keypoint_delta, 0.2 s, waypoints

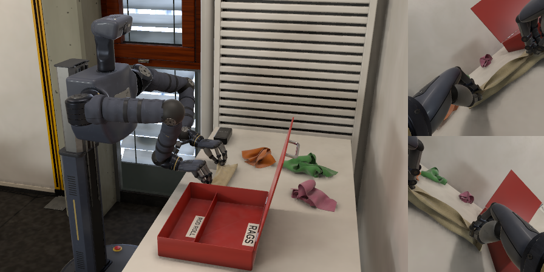R 24 907 1738, 59 79 -15, 77 -61 -20, 0, tips 15 36 125, 23 47 125, 4 47 125, -12 47 122, -28 49 110. L 81 908 1915, 53 79 -31, -68 61 41, 0, tips 14 -36 125, 21 -49 125, 4 -47 126, -13 -47 122, -28 -49 109. Base. Camera 1747, 0 38 93, 100 0 0

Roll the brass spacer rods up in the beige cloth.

R498502500497502501504497499t502518494i498492496m501496498r500500500l500501500 L499502501t502482493i499510496m501504498r500500500l500500500 B500500500
